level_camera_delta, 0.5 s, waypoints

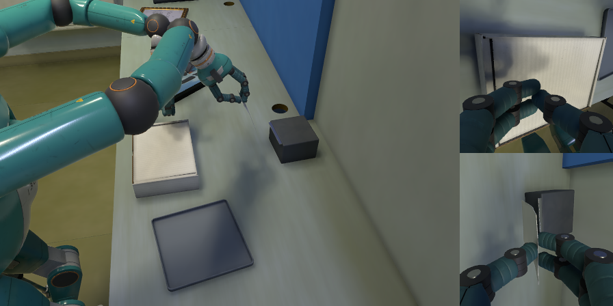R 21 581 834, 56 82 13, 80 -57 19, 0, tips 0 -6 145, 12 8 146, -12 7 146. L -184 664 889, 9 85 -52, 15 -53 -83, 0, tips 0 4 145, 12 -4 146, -12 -6 146. Base. Camera 787, -1 69 73, 100 1 0

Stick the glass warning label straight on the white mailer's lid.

R389518474495503523500t500505498i500496498m500495498 L500500500500500500501t500499499i500503499m500501500 B500500500
